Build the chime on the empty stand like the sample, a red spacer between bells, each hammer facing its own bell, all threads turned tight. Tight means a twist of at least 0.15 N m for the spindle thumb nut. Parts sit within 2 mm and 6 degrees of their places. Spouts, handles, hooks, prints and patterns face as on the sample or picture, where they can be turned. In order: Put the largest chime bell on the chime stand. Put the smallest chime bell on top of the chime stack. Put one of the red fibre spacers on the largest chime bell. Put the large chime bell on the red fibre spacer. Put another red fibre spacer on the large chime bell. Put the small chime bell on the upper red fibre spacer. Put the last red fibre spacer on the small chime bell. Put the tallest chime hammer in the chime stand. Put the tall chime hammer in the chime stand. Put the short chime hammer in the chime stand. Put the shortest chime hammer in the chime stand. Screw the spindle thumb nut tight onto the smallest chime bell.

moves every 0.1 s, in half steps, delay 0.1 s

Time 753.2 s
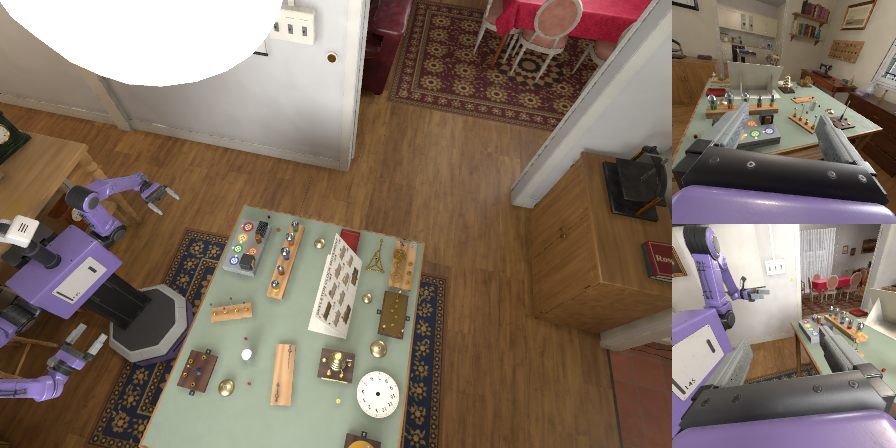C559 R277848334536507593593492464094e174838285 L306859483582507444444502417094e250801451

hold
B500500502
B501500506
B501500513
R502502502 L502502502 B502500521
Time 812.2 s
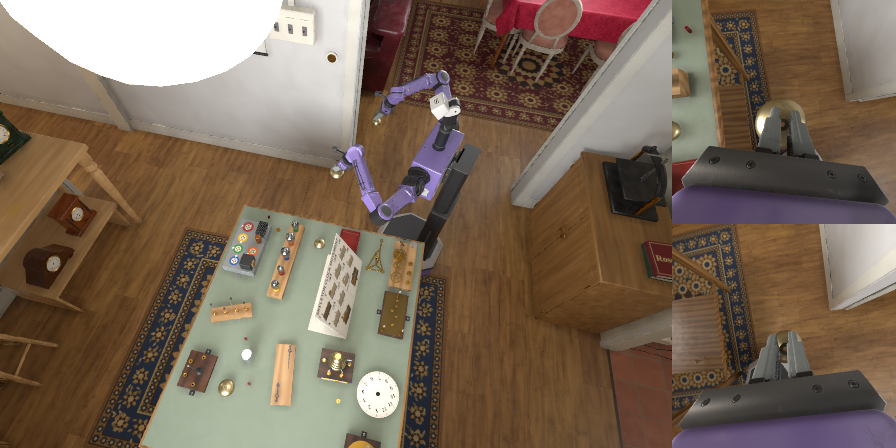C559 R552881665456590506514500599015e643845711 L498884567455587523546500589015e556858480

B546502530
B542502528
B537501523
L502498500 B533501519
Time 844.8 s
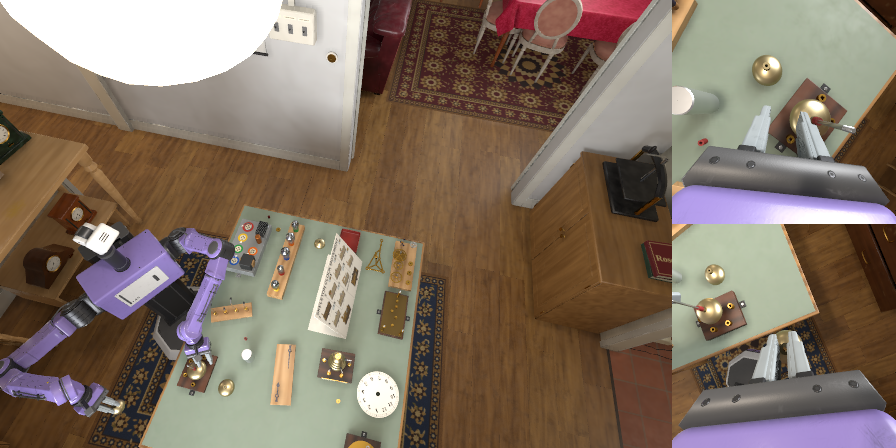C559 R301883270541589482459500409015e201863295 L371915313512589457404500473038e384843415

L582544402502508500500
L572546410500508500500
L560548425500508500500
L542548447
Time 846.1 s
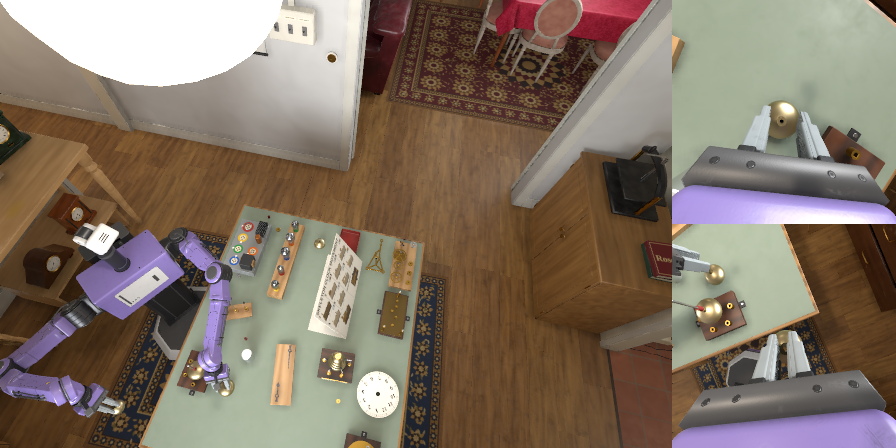C559 R301883270541589482459500409015e201863295 L387929294509590457402500478038e380860399

L500524498
L500536498
L500542498
L500536500
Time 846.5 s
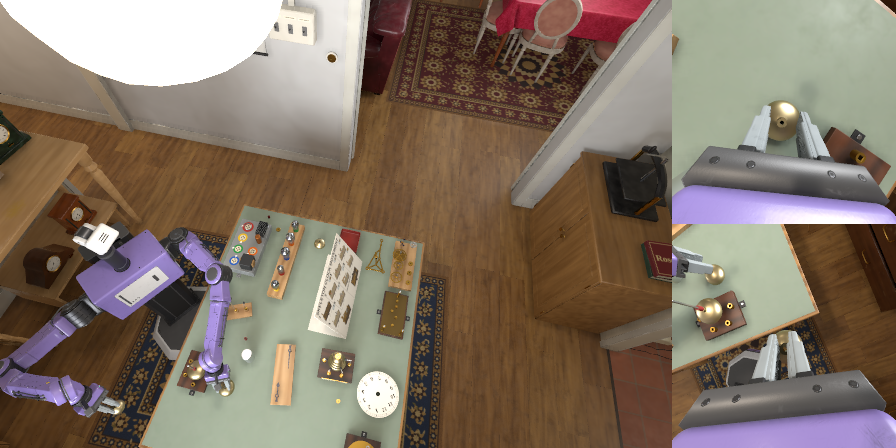C559 R301883270541589482459500409015e201863295 L387934294509590457402500478038e380862398

L500528500
hold
hold
hold
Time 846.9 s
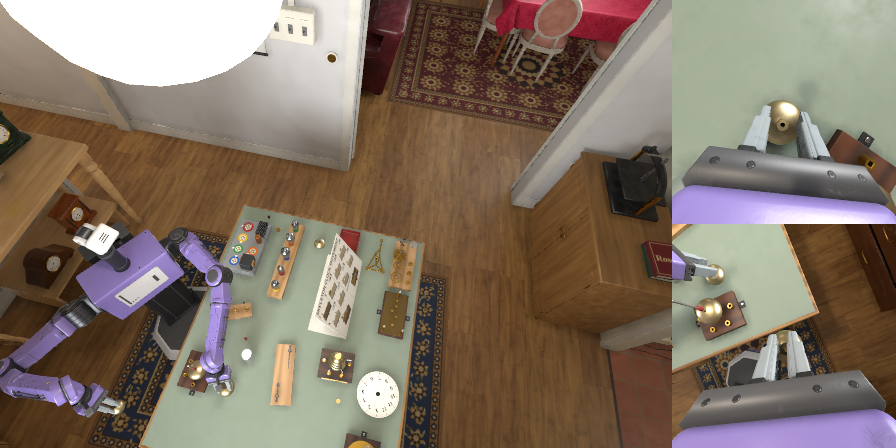C559 R301883270541589482459500409015e201863295 L387937294509590457402500478038e380864398

L500502500500502500462
hold
hold
L500500502500500500500
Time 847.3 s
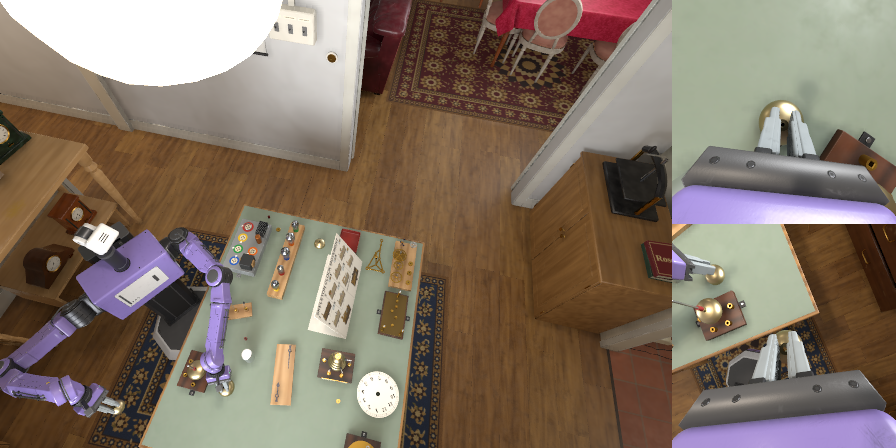C559 R301883270541589482459500409015e201863295 L387937294509590457402500479015e380864398

hold
L500494502
L500486500
L500472500
L496456501500498500500
L491436504500496500500
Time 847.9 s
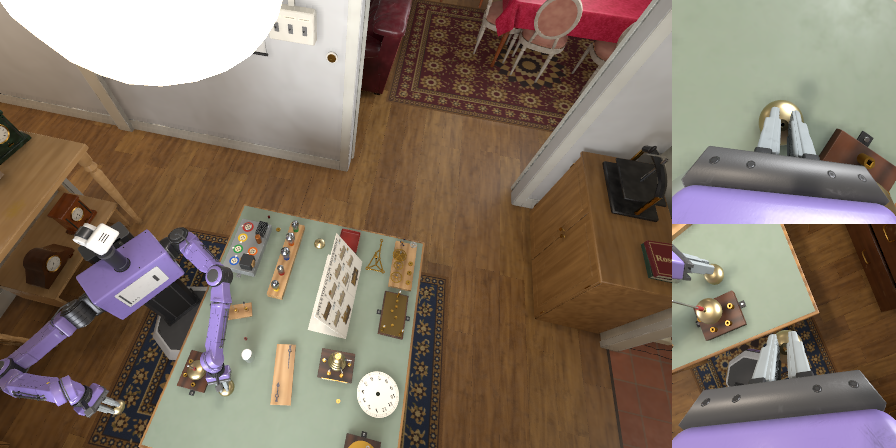C559 R301883270541589482459500409015e201863295 L387935294509590457402500479015e380862398

L484416509500494500500
L473396516500494500500
L463380520500492500500
L452372526500492500500
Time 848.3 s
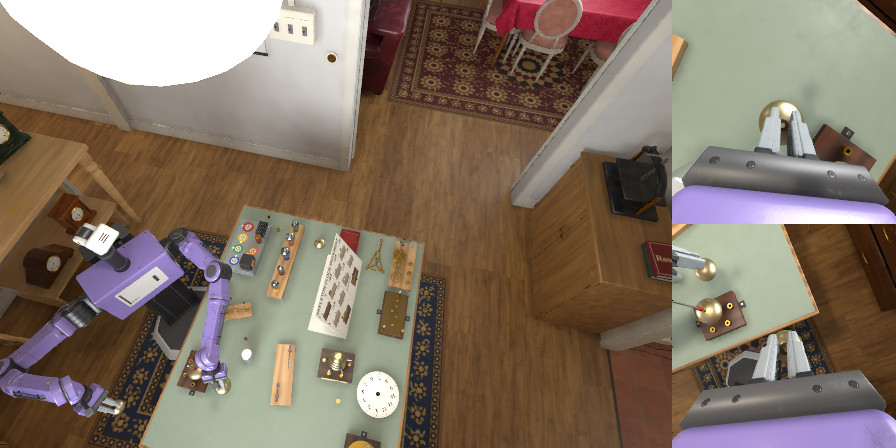C559 R301883270541589482459500409015e201863295 L384922295510590457403500476015e380853401

L443372530500490500500
L435374533500490500500e480416531
L430378536500490500500e475418529
L420386540502492500500e471422530
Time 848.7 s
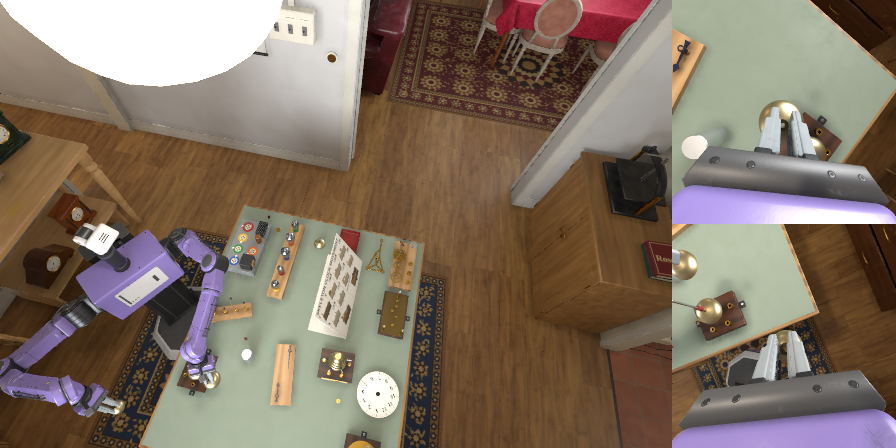C559 R301883270541589482459500409015e201863295 L375902300513590458404500471015e377840406

L413400544502492500500e471430530
L409432547502492500500e473442526
L413464544500492500500
L431498534
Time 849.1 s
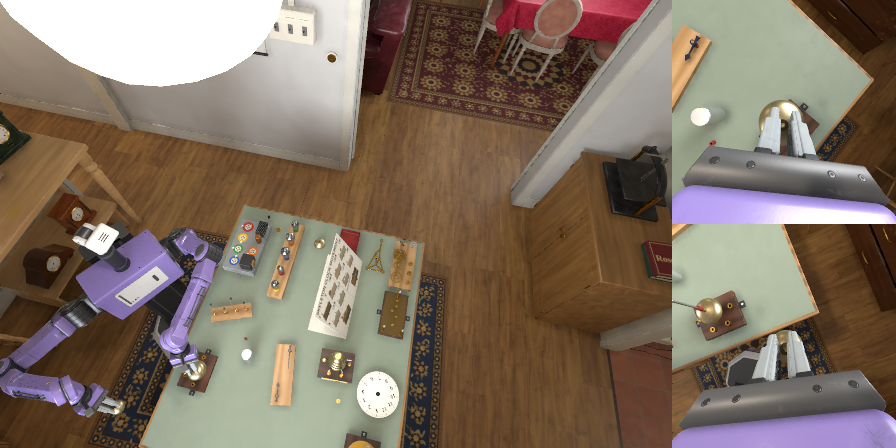C559 R301883270541589482459500409015e201863295 L362887306515590459406501467015e373830411

L454518523500496502500
L476524513
L491520506
L496514503
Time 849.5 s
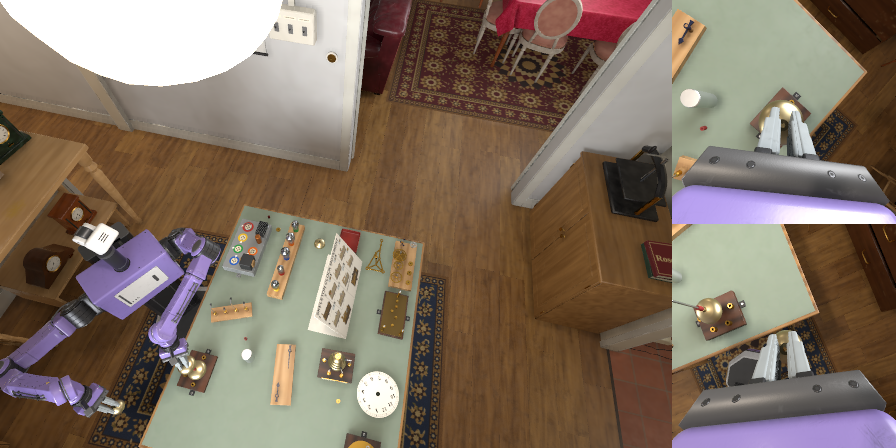C559 R301883270541589482459500409015e201863295 L354889310516590459407500464015e373829412

L498506500
hold
L500500500
hold
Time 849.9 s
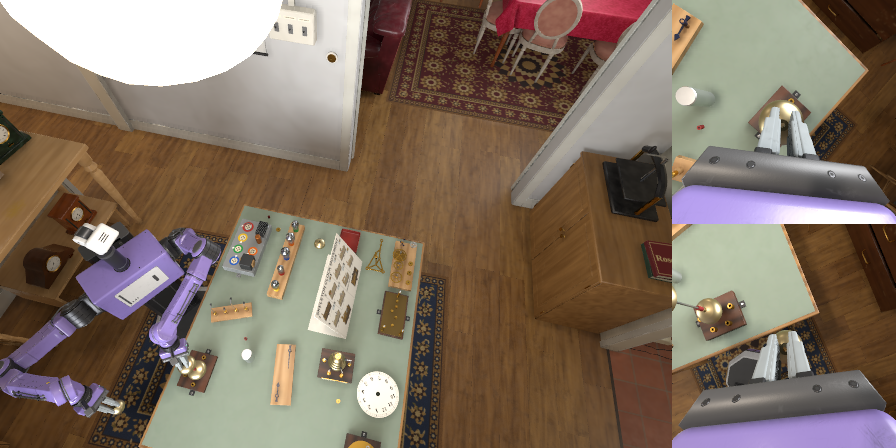C559 R301883270541589482459500409015e201863295 L354890310515590459407500464015e373830411

hold
L500508500
L500518500
L500530500
L502538500
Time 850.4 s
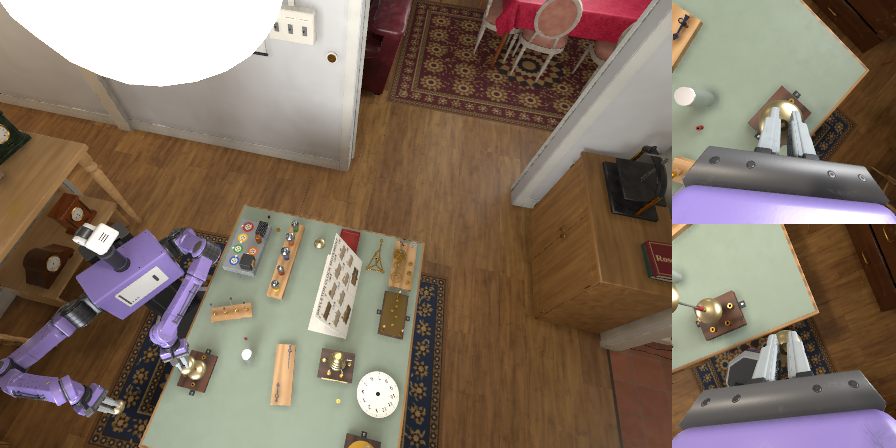C559 R301883270541589482459500409015e201863295 L354892310516590459407500464015e373830411

L500538500
L500536502
L500538502
L500546502
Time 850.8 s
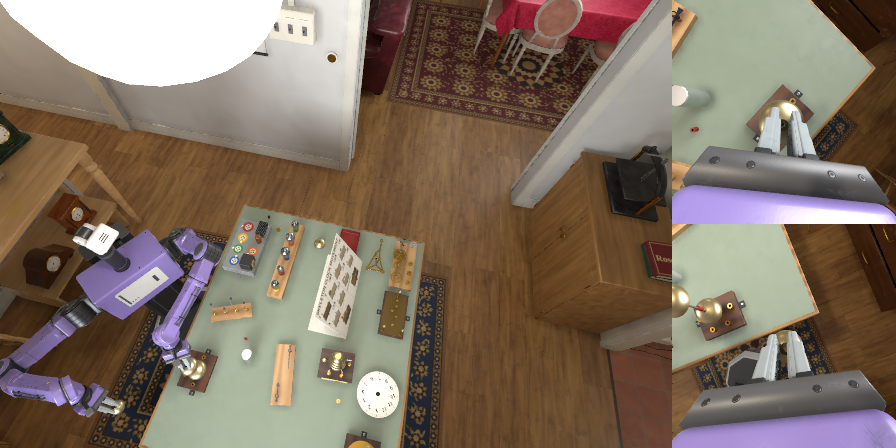C559 R301883270541589482459500409015e201863295 L354898310516590459407500464015e374832410

L500558500
L500570500
L500572500
L500568500
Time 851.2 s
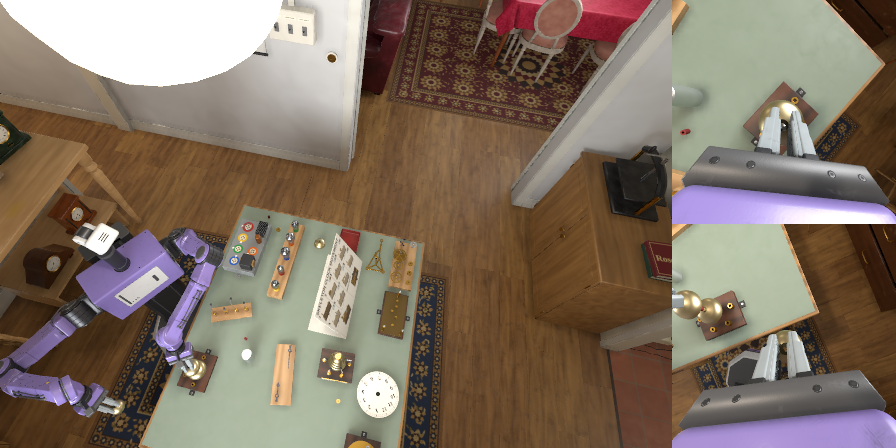C559 R301883270541589482459500409015e201863295 L354908310516590459407500464015e376836408

L500554502
L500542502
L500528502
L500518500
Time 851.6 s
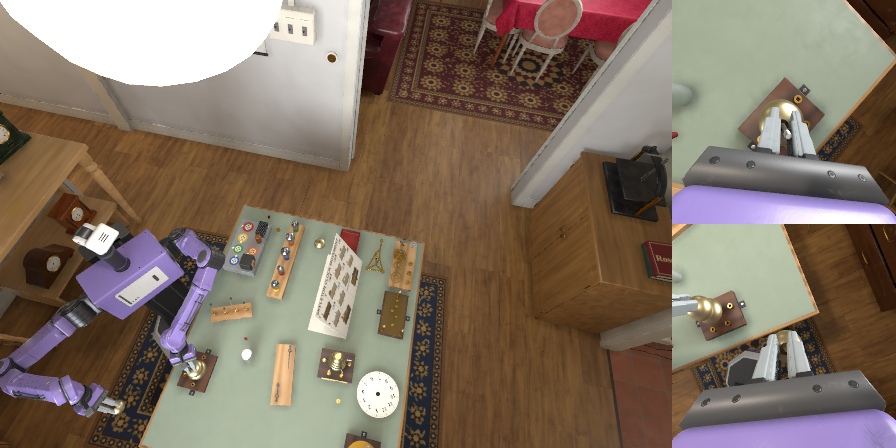C559 R301883270541589482459500409015e201863295 L354916310515590459407500464015e376839406

hold
L500504500
hold
hold
L500502500500500500523
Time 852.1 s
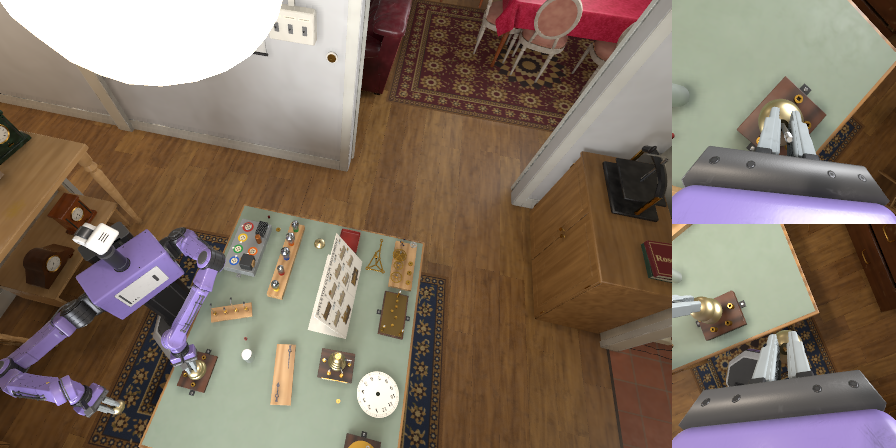C559 R300883270541589482459500409015e201863295 L354917310516590459407500464015e376840406

hold
hold
hold
L499496504
L496490511
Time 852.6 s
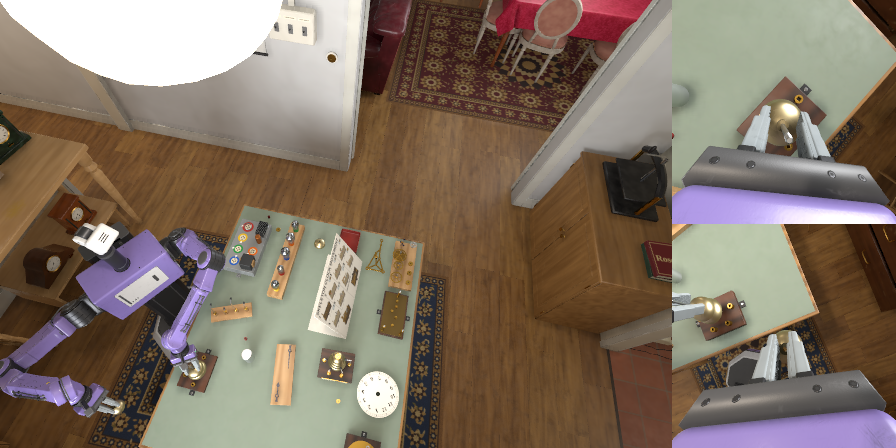C559 R301883270541589482459500409015e201863295 L354917310516590459407500464038e376840406

L492480520
L488470533
L490462553502500500500
L493458577
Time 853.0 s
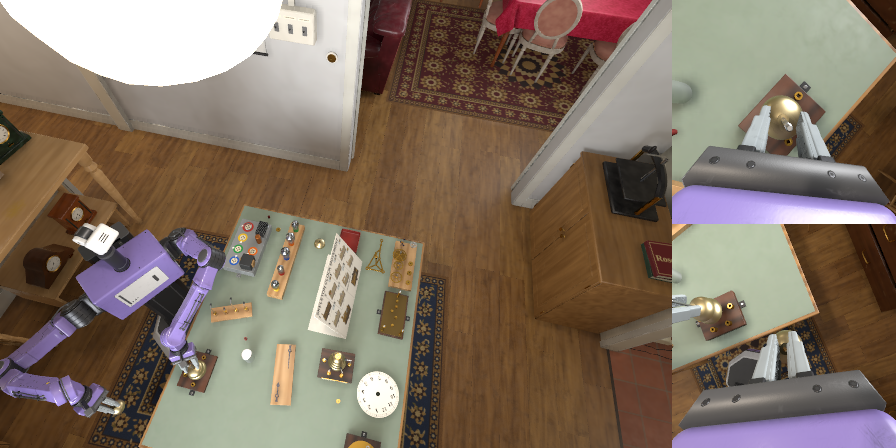C559 R301883270541589482459500409015e201863295 L354914312516590459407500464038e377838408

L515466595504500501500e523466583
L545478605505500503500
L581500600507498503500
L609522588
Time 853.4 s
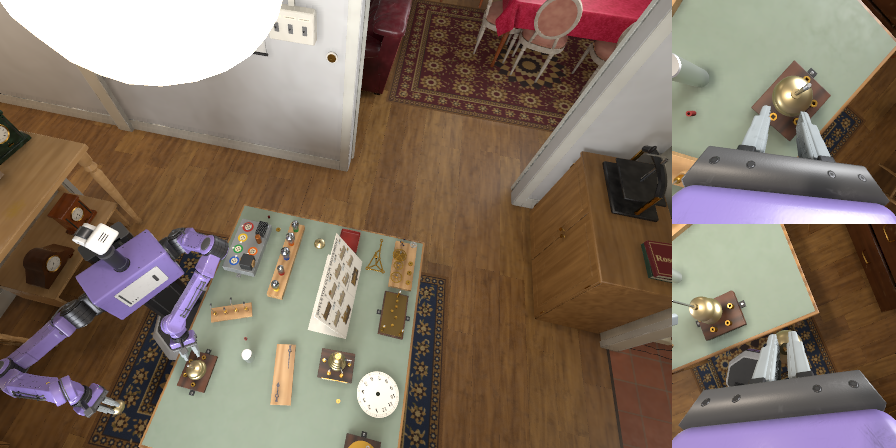C559 R300883270541589482459500409015e201863295 L356908328515591460407500464038e382833424

L624542571507498503500
L632556557
L632566549507500503500
L629572546506500501500
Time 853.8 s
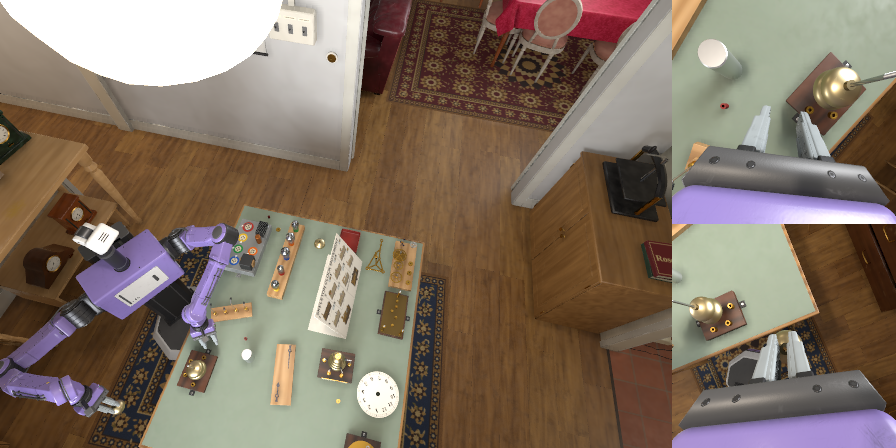C559 R301883270541589482459500409015e201863295 L375914339514592463407500464038e389839437

L623576543506500501500
L609576544
L589570539504498501500
L564560532
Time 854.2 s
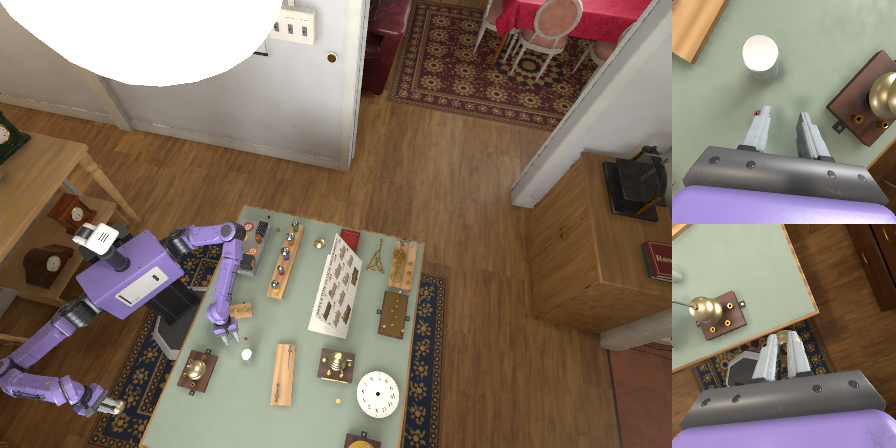C559 R301883270541589482459500409015e201863295 L394926345513593466407500464038e393846443

L539548521
L519538513
L507526505
hold
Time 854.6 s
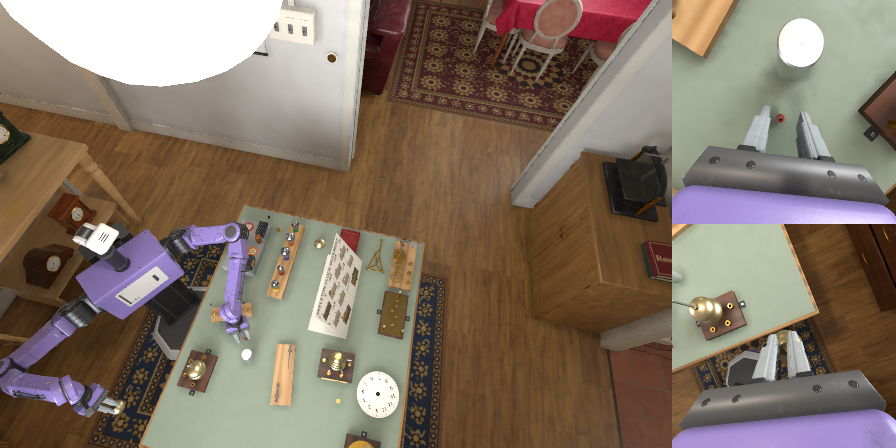C559 R301883270541589482459500409015e201863295 L401934349513594467407500463038e394850444

hold
hold
hold
L498512500
L498524500
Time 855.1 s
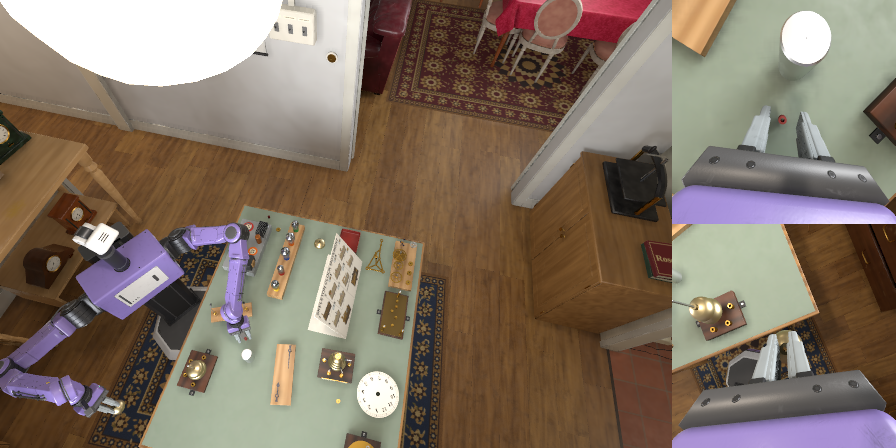C559 R301883270541589482459500409015e201863295 L401935349513593467407500463038e394850444

L498538500
L500542500
L500536500
L500528502
